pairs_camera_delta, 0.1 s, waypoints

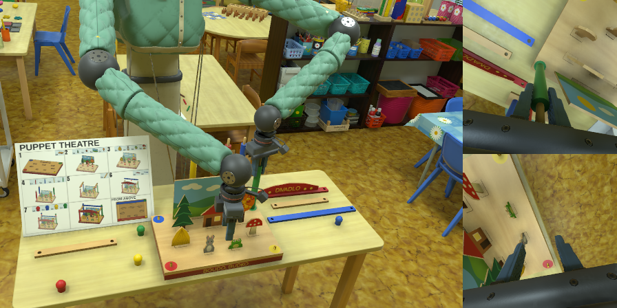R -11 219 1211, -11 84 53, 18 54 -82, 50. L 93 61 1457, -11 84 53, -81 23 -54, 23. Camera 1006, 11 -84 -53

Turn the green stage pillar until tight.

R: position x=+1 y=+0 z=+0 | L: position x=-1 y=+0 z=-1 rotation rx=-4.8 ry=+33.9 rz=+21.2 grip=-23
